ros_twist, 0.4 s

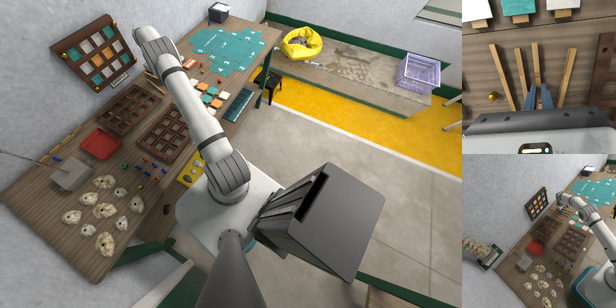R 758 -237 844, -1 1 -100, -15 99 1, 9. Base. Camera -38 103 1486, 26 -32 -91, -77 -63 0

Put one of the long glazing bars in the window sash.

twist: {linear: {x: -0.118, y: 0.045, z: 0.113}, angular: {x: 0.01, y: -0.01, z: -0.36}}
gripper: {position: 0.000}
cmd_vel: {linear: {x: 0.000, y: 0.000}, angular: {z: 0.000}}
